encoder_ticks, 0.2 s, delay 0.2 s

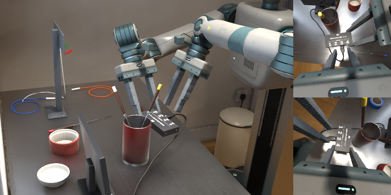R joints 71 -5 -52 75 -101 94 -37, 603 213 97, -16 52 -84, 96 29 0, 60. L joints 112 49 -100 136 80 -90 -76, 529 238 128, 41 11 -91, 30 -96 2, 43. Torso joints 614. Camera 969 1206 650, -31 -85 -43, -95 32 5
2861,1997,1460,2896,900,3121,1628,60,3319,2600,913,3592,2955,1029,1183,43,614

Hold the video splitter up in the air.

2802,2083,1458,3043,837,3091,1803,49,3384,2567,968,3618,3065,991,1233,54,614
